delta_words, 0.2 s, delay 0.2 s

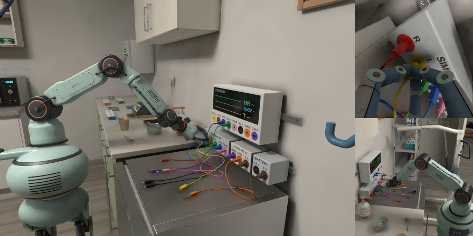R 148 399 1104, 79 55 27, 55 -42 -72, 2, tips 0 -12 146, 2 1 142, -8 9 145. Base. Camera 483, 0 24 97, 100 0 0

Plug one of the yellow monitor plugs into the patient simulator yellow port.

R right 3 down 1 away 1 tipaway 0 close 2t500510495i495498497m510491493 B500500500
